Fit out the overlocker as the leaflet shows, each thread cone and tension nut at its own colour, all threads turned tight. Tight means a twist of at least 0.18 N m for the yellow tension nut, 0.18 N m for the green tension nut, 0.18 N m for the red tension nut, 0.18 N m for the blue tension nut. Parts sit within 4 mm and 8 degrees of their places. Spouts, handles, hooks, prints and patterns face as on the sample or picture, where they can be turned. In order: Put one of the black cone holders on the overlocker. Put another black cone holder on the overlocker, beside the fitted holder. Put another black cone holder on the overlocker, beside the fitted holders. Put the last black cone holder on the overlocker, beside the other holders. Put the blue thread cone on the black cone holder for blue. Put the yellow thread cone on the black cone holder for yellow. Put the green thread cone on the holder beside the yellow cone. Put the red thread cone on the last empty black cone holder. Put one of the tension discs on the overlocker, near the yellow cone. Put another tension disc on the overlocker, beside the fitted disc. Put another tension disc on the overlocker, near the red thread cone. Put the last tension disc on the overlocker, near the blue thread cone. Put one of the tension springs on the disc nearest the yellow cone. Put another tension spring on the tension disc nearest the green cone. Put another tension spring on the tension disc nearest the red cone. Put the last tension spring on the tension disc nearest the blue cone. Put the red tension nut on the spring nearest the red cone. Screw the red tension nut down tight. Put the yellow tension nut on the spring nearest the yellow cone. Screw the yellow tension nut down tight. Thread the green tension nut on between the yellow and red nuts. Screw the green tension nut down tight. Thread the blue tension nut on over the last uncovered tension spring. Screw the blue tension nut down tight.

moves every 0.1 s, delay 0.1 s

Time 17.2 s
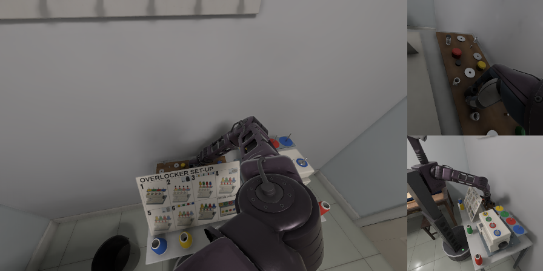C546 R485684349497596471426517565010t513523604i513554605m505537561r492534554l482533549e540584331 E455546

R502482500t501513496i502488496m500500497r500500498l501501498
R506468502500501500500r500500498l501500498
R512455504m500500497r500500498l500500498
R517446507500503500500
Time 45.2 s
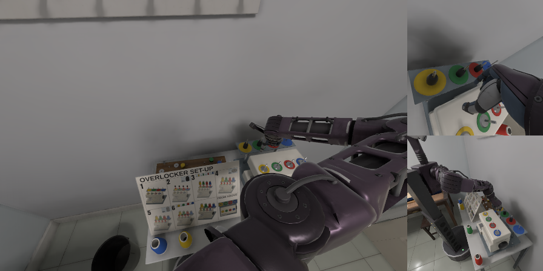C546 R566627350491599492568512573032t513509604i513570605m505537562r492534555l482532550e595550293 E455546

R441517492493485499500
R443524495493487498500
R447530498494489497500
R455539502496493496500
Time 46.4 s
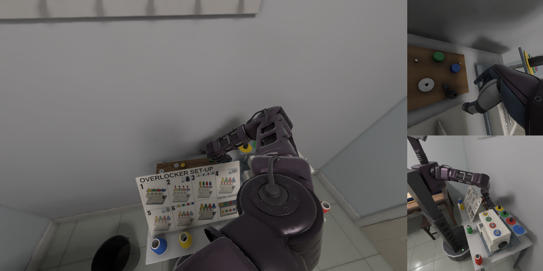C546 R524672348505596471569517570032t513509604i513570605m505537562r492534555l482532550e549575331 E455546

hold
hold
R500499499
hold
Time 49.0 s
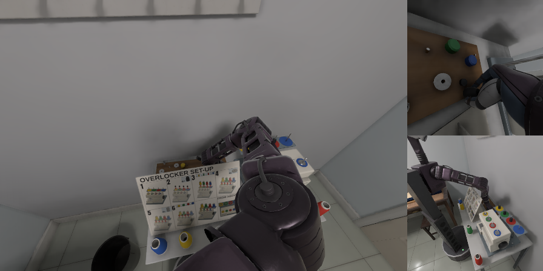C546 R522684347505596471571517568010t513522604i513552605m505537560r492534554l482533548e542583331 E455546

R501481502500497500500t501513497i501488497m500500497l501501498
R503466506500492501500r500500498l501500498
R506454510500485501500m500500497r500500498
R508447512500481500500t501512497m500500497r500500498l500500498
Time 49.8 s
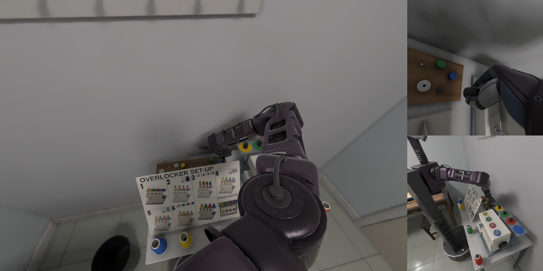C546 R527651356515595475538518591010t513522604i513553606m505537554r492534549l482534544e562565327 E455546

R510455515500478500500
R511456515500478500500m500501499r500501499l500501499
R511457514500478500500
R512458514500478499500
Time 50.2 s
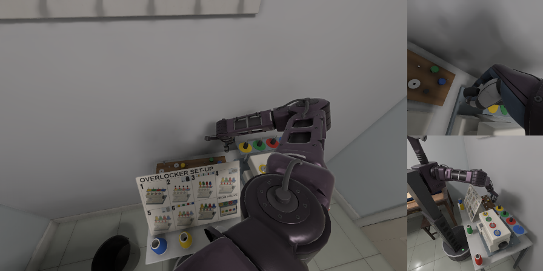C546 R532635362522595480510518598010t513522604i513553606m505538553r492535548l482535543e574559320 E455546

R512460514500478499500
R513461514499478500500i502487496r500501499
R515461513499478500500
R518461513500477500500
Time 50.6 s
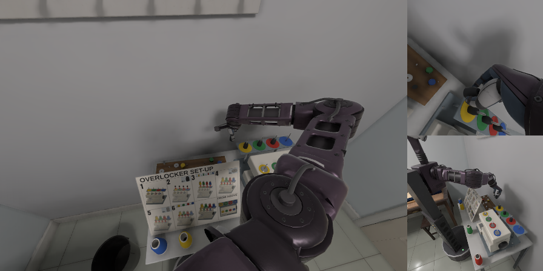C546 R537622367526595485485519597010t513522604i513553606m505538553r492535547l482535543e582556313 E455546

R521462512501478500500
R526464511502478500500
R533466509502479501500
R543474504504483502500
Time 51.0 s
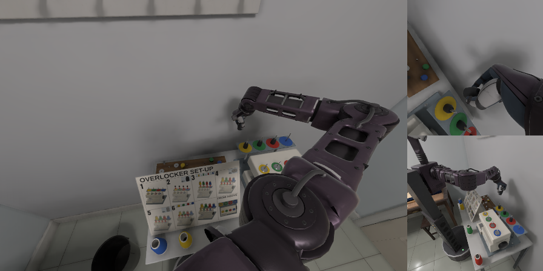C546 R547608371529596495458517589010t513522604i513553606m505538553r492535547l482535543e589553304 E455546

R552487497506490503500
R556503489507499503500
R556515483508507503500
R553524481508514503500
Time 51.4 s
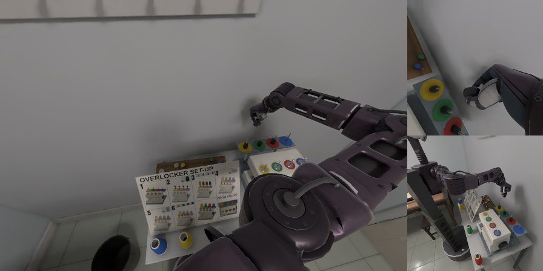C546 R567607369525597504454508588010t513522604i513553606m505538553r492535547l482535543e596552288 E455546

R549529480508518503500
R543530482506520503500
R539529484505521502500e505545468
R535525488504521501500e502549475
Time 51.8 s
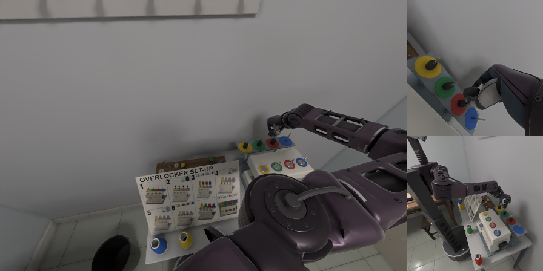C546 R585618362522597507476498597010t513522604i513553606m505538553r492535547l482535543e600557275 E455546

R531522492503522500500
R527517497500522499500
R523511503499522499500
R519506509497521500500
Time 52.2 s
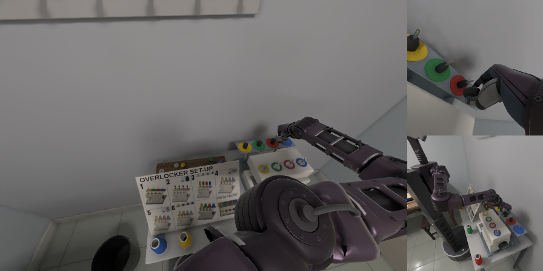C546 R596625361523597502505497600010t513522604i513553606m505538553r492535547l482535543e600569272 E455546

R517501513495521500500
R514496518493521501500
R513491522491520501500e490494540
R516487526491518503500e487493543
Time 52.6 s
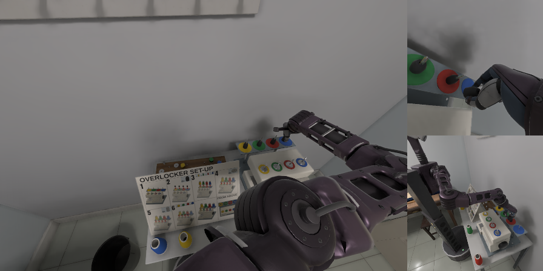C546 R603624368520597486534507594010t513522604i513553606m505538553r492535547l482535543e597567284 E455546

R522486528490516503500e482493548
R526489524492512503500e482491541
R526496515494506502500e485494530
R521502507
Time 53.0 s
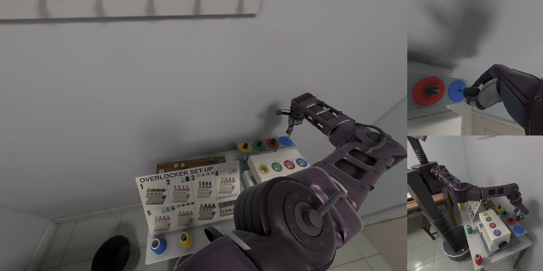C546 R611621375513596474546517587010t513522604i513553606m505538553r492535547l482535543e591565298 E455546

R512502502
R503500500
hold
hold
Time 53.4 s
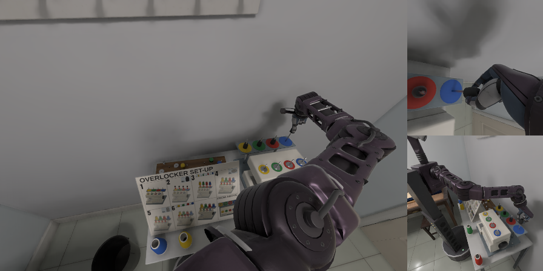C546 R615622375513596474546518587010t513522604i513553606m505538553r492535547l482535543e590565300 E455546

hold
R499499499500499500500
R498501499502499499500
R497504500505500498500
R497508500505500498500
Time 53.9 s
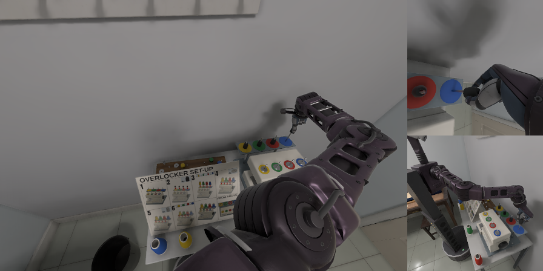C546 R615623376514596476546515588010t513522604i513553606m505538553r492535547l482535543e591566299 E455546

R497510499
R498513499502500501500
R499514499503501504500
R500515499505502509500
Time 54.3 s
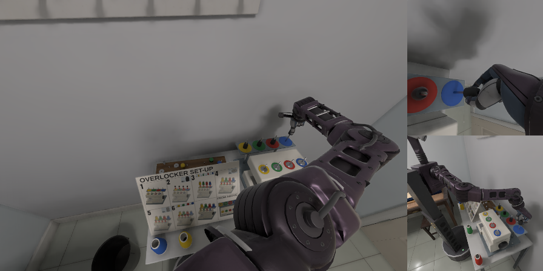C546 R614627376514597479546512588010t513522604i513553606m505538553r492535547l482535543e591567298 E455546

R501515498507502512500
R501515498508502514500
R501515498508502515500
R500515498507501513500
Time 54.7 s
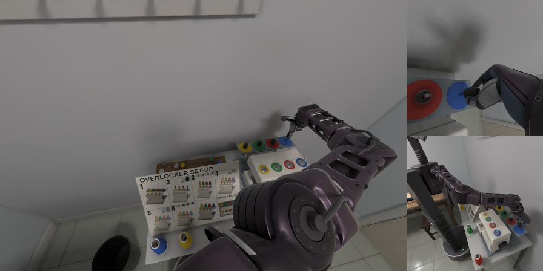C546 R615633376499599488546512588010t513522604i513553606m505538553r492535547l482535543e591571295 E455546

R500516498504501508500
R499514499
R499511499
R498507499
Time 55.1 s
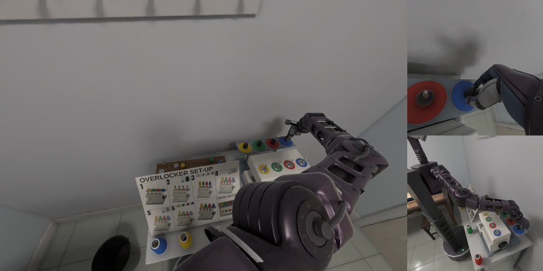C546 R615639376489599492546512588010t513522604i513553606m505538553r492535547l482535543e590575296 E455546

hold
hold
hold
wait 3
R497499498
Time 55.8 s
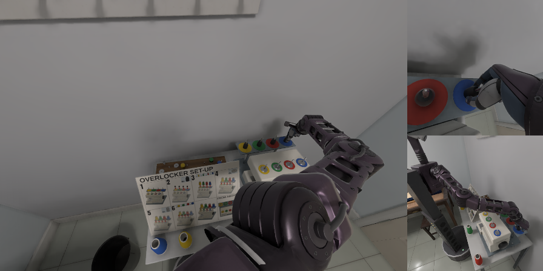C546 R615640375489599492546512588010t513523604i513553606m505538553r492535547l482535543e590576296 E455546

hold
hold
hold
R498499499500499501500t500505499i501493498
Rt500499500i500499500
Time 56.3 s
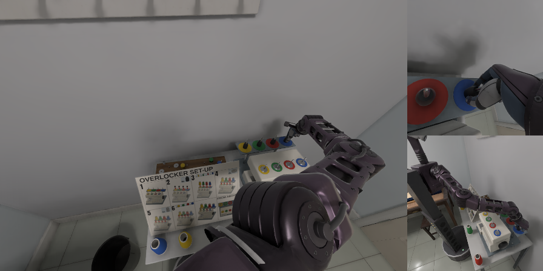C546 R615640375489599492546512588010t513523604i513553606m505538553r492535547l482535543e590576295 E455546

R498499499500498500500t500498500i500502500
R498498499t500496500i500504500
R497491499t500490500i500512499m500500502r500500501l500500501
R496484499t500479500i500524498m500499505r500498503l501498502
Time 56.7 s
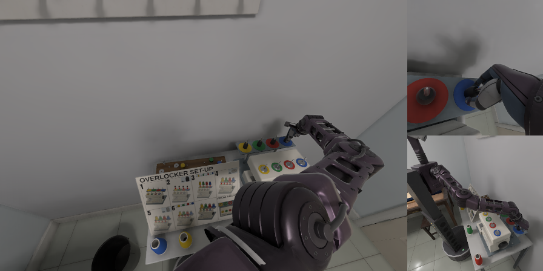C546 R615640375489599492544512589015t512520604i513556606m505538553r492535547l482535543e590575295 E455546

R494477498501499500500t500483500i500520499m500500505r500499505l500498504
R490474497501496499500i500512500m500500505l500499503
R481471496502490498500m500500504r500500502l500500502
R471470494502485497500m500499504r500500502l500501503
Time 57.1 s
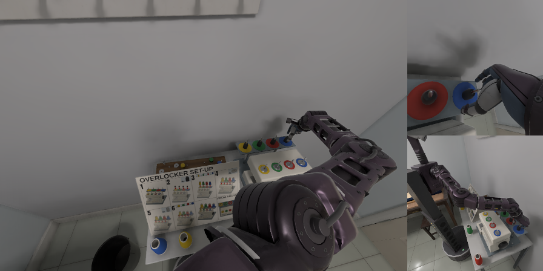C546 R612632375490599493541511590043t512502604i512578605m505538559r492534552l482533546e593572291 E455546

R460472490503482497500i500499500
R452476486503482497500l500500502e509498477
R447482483504482497500r500500502e507503477
R446487481504481497500
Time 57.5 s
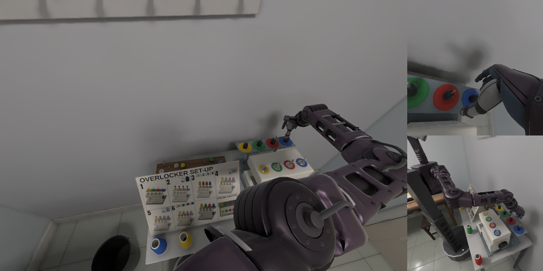C546 R598622371495600495521506598043t512501604i512577605m505537562r492534553l482534549e597570282 E455546

R447491478504481498500l500500501
R449493477503482498500r500500501l501499501
R457495480502485499500
R467497484501489500500e501502493
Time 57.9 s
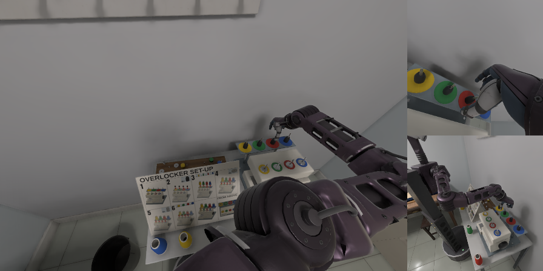C546 R579618363500600500497500600043t512501604i512577605m505537562r492534555l482533550e599570275 E455546

R481499491500494501500
hold
hold
R498500500
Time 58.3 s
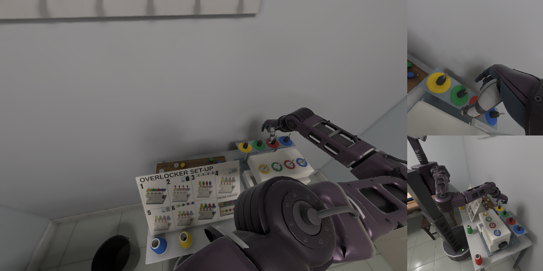C546 R573617360499600500490500599043t512501604i512577605m505537562r492534555l483532550e599570274 E455546

hold
B498500496
B493501484
B485501467
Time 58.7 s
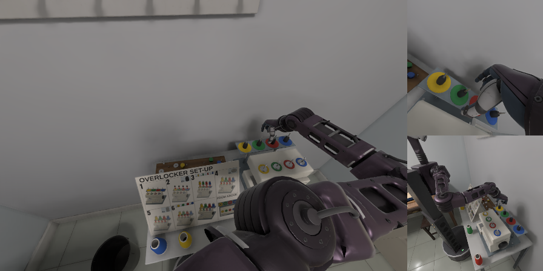C546 R573618360500600500490500599043t512501604i512577605m505537562r492534555l483532550e600570273 E455546

B478502451
B472502438
B468503431
B467503428
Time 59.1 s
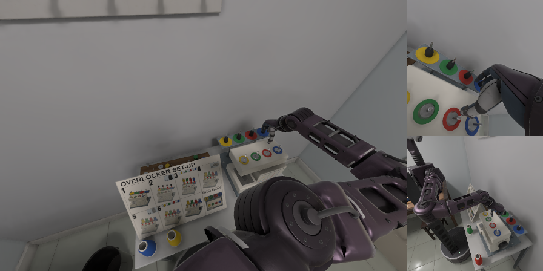C546 R573618360499600500490500599043t512501604i512577605m505537562r492534555l483532550e599570273 E455546

B468503431
B472503437
B477502450
B484502465
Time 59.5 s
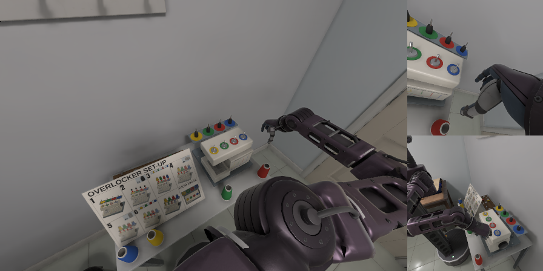C546 R572617361499600500490499599043t512501604i512577605m505537562r492534555l483532550e597570277 E455546

B492501483
hold
hold
hold
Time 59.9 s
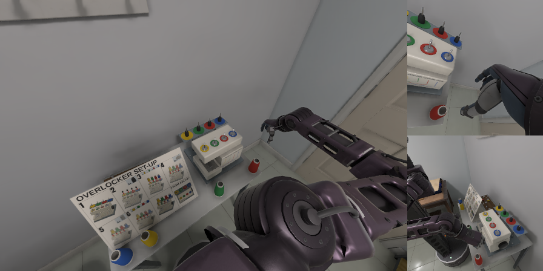C546 R573618361499600500490500599043t512501604i512577605m505537562r492534555l483532550e599570274 E455546

hold
hold
hold
hold
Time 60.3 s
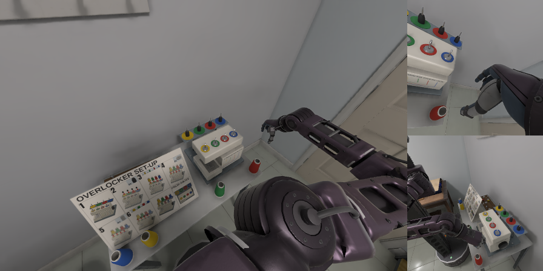C546 R573617360499600500490500599043t512501604i512577605m505537562r492534555l483532550e599570274 E455546

hold
R489496496500497500500
R478492490500494500500
R462491484500490500500
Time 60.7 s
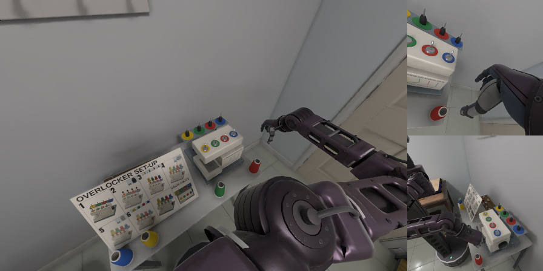C546 R570616359499600500487500599043t512501604i512577605m505537562r492534555l483532550e599569273 E455546

R450495480500487500500e499501503
R443499479499485500500e498502509
R440502480499484500500e497503514
R440505483499484500500e495499523
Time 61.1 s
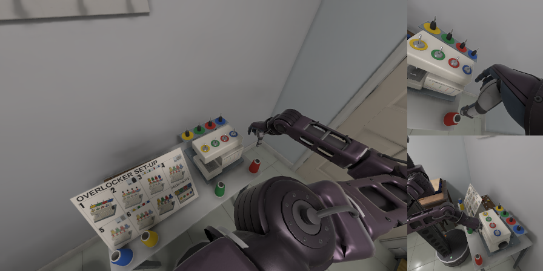C546 R548615351500600500466500594043t512501604i512577605m505537562r492534555l483532550e599570276 E455546

R439508485499484500500e493499529
R438511486499483499500e489498537
R439513487499483499500e485497542
R440515487499483500500e483494544
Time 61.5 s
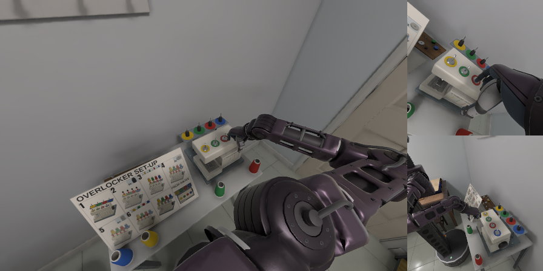C546 R528619346501600499449501586043t512501604i512577605m505537562r492534555l483532550e595569289 E455546

R441516487499483500500e477486550
R442516485499482500500e470479554
R443516482499482499500e464475556
R443517477499482500500e457479554
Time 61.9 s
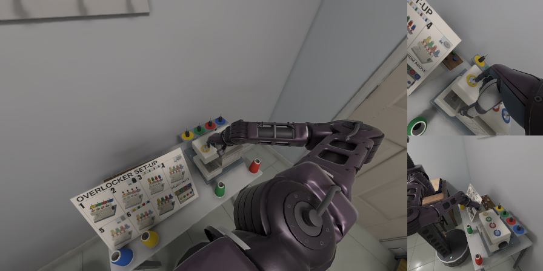C546 R506625340502600498431503572043t512501604i512577605m505537562r492534555l483532550e585562309 E455546

R444517474499482500500e453487549
R447517470499482500500e450495541
R448517467500482500500
R451515464500483501500
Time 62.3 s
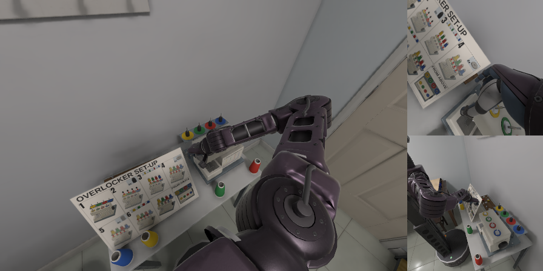C546 R484633328503600498415504552043t512501604i512577605m505537562r492534555l483532550e566559326 E455546

R453514462500484501500
R456514459500485501500
R457513456500485501500
R459513454500486501500e442517512
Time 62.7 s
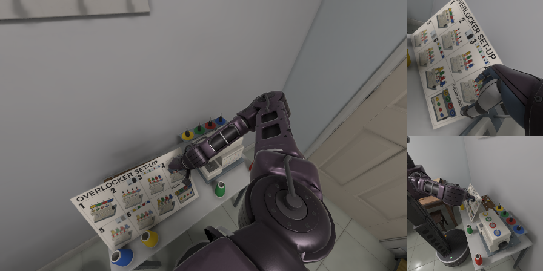C546 R468638313503600499406503534043t512501604i512577605m505537562r492534555l483532550e545563335 E455546

R461512452500487501500e440516508
R463511450501488501500
R465511449501489501500
R466511449500490501500
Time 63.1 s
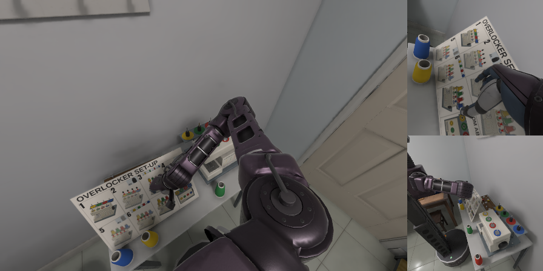C546 R455642297502600500402502520043t512501604i512577605m505537562r492534555l483532550e521571337 E455546

R466511450500490501500e445523487
R465511451500491501500e444521482
R464513451500491501500e445519478
R462515451500492501500e447520473
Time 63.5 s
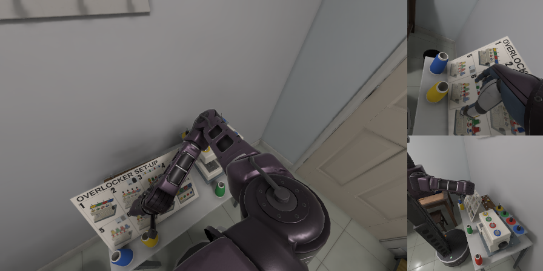C546 R442646278501600500400501508043t512501604i512577605m505537562r492534555l483532550e500579330 E455546

R461515454500492501500e451519469
R461516456500493501500e456518467
R462517459500493501500e460516466
R468518466500495501500e469514470
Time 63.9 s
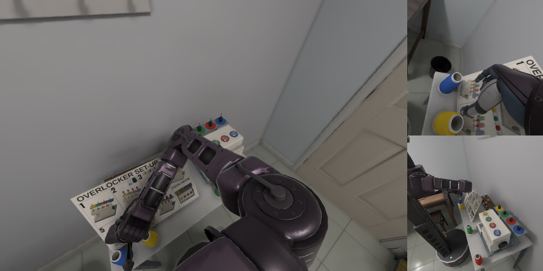C546 R426654260501600500400501498043t512501604i512577605m505537562r492534555l483532550e483586318 E455546

R476516475500496501500
R487510487
hold
R499500499500500500500
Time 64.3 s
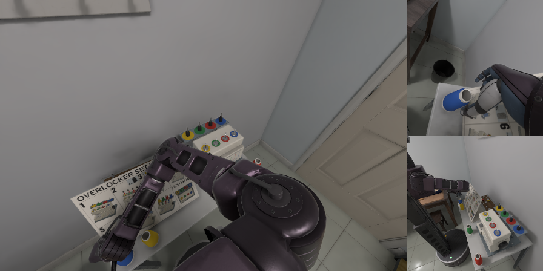C546 R421657255500600500400500495043t512501604i512577605m505537562r492534555l483532550e477589312 E455546

hold
hold
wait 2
R501500500
R502501501
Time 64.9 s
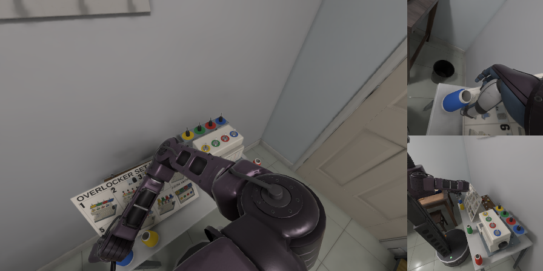C546 R421657255500600500400500495043t512501604i512577605m505537562r492534555l483532550e477589312 E455546

hold
hold
hold
R500508499t500505500i500496500
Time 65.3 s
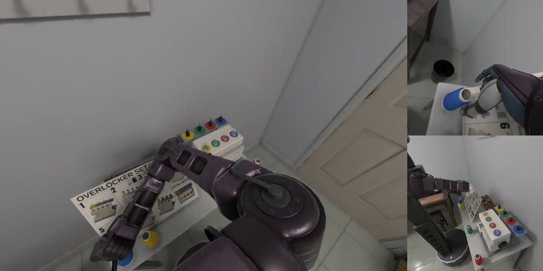C546 R422657256500600500400500495043t512501604i512577605m505537562r492534555l483532550e477589312 E455546

R500515499
R500521499i500496500
R499520499t500504500i500496500
R500518499t500504500i500496500
